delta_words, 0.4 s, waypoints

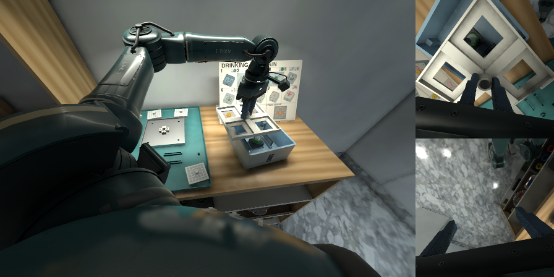R 396 163 -90, 0 100 0, -73 0 69, 110. L 146 306 428, -1 100 0, -71 0 -70, 25. Base. Head 43 46. Camera 483, 0 71 70, 100 0 0

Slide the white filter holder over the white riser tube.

R right 0 tipaway 0 L right 70 down 10 near 5 ccw 1 close 25 B500500500
